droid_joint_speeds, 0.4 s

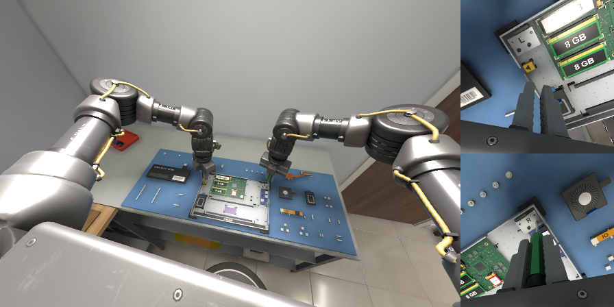R joints 91 6 -110 83 -70 4 5, 535 -62 118, 0 0 -100, -30 -96 0, 16. L joints 91 27 -115 102 -71 0 -54, 480 228 99, -8 7 -99, -62 -79 0, 9. Torso joints 797. Base. Head 14 48. Camera 125 19 692, 65 16 -74, 24 -97 0

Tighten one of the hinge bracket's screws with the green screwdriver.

[0.05, 0.01, -0.02, 0.05, 0.02, 0.04, 1.93, 1.00, 0.03, 0.01, 0.01, 0.03, -0.02, 0.02, 0.02, 0.91, -0.016, 0.000, 0.000, 0.000, 0.00, 0.00]
